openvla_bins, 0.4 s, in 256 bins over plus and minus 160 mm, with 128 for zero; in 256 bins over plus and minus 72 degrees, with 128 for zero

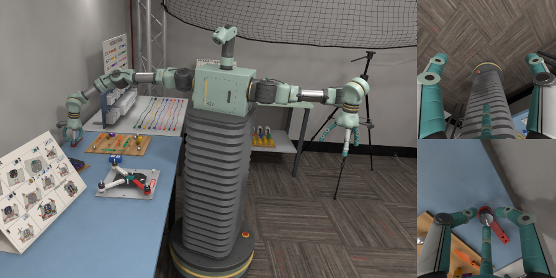R -782 10 1751, -22 89 40, -44 -46 78, 37, tips 0 -27 146, 23 13 147, -23 13 146. L 553 25 1270, -6 91 41, -20 39 -90, 142, tips 0 82 147, 71 -41 147, -71 -41 147. Base. Camera 810, 6 -91 -41

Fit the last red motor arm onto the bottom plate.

128 129 129 128 128 128 67 128 128 128 128 128 128 128 128 128 128 128 128 128 128 128 255 128 128 128 128 128 128 128 128 128 128 128 128
